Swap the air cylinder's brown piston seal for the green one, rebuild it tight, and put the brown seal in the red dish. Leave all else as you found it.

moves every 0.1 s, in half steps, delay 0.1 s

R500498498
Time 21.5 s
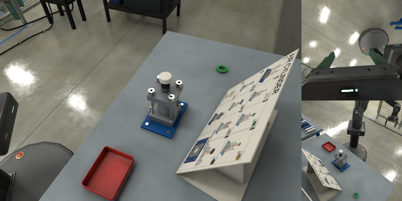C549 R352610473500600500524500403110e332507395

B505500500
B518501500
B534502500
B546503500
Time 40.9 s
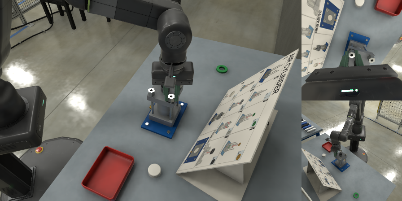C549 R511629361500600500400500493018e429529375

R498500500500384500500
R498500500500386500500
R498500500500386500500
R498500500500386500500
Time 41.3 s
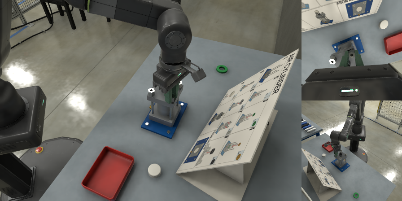C549 R511629361500600500442500419018e429529375

R498500500500386500500
R498500500500386500500
R498500502500386500500
R498500502500386500500
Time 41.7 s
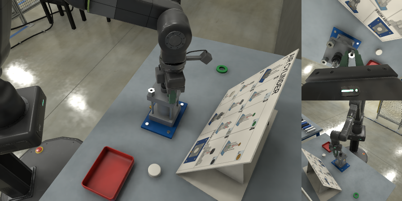C549 R511629361500600500525500403018e429529374

R498500502500386500500
R498500500500386500500
R498500500500386500500
R498500500500386500500
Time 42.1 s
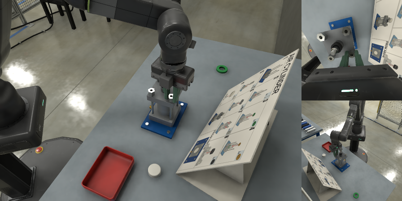C549 R511629361500600500590500457018e429529374

R496500502500386500500
R496500502500386500500
R496500502500386500500
R496500502500386500500
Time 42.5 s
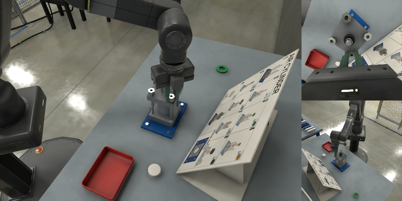C549 R511629361500600500591500541018e429529374

R496500502500386500500
R496500500500394500515
R496500500500434500508
hold
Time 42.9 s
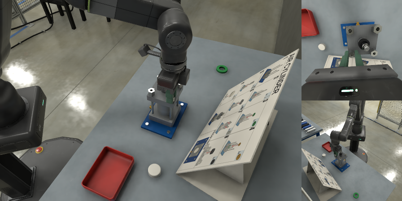C549 R511629361500600500534500594018e429529375

hold
R498498502
hold
R498498500
